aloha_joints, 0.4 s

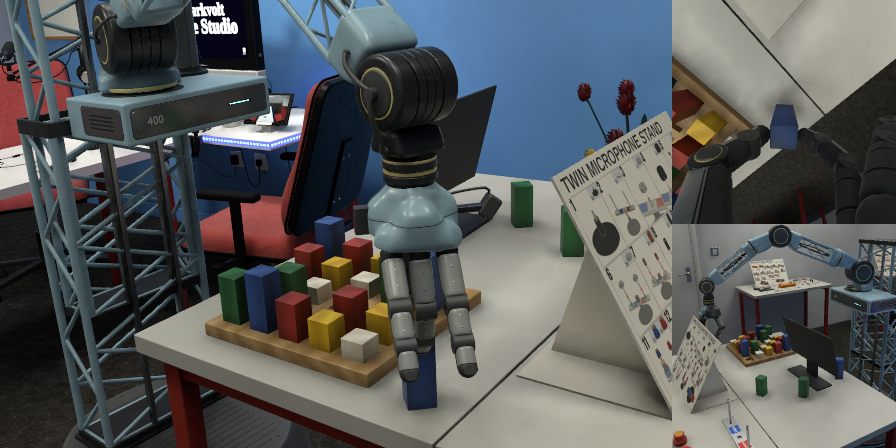R joints 17 61 5 65 -5 54 31, 889 -215 902, 0 0 -100, 74 -67 0, 35, tips 0 -31 176, 30 121 161, 0 28 178, -30 125 157. Torso joints 568. Camera 1394 -863 1302, -66 68 -31, 73 67 -7
[0.298, 1.064, 0.086, 1.133, -0.091, 0.950, 0.534, 0.23, 0.000, -0.031, 0.176, 0.030, 0.121, 0.161, 0.000, 0.028, 0.178, -0.030, 0.125, 0.157, 0.568]

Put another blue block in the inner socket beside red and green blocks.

[0.297, 1.051, 0.086, 1.139, -0.090, 0.955, 0.535, 0.10, 0.000, -0.014, 0.171, 0.030, 0.120, 0.162, 0.000, 0.002, 0.169, -0.030, 0.120, 0.162, 0.568]
